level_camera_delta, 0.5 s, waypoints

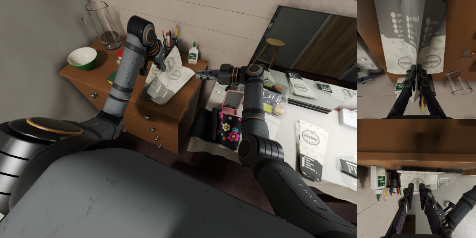R 105 474 497, -86 34 38, -40 0 -92, 14. L -77 446 511, 15 92 36, -92 0 39, 1. Camera 544, 0 88 47, 100 0 0

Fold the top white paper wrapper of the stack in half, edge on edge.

R500500500 L509486497487506473499
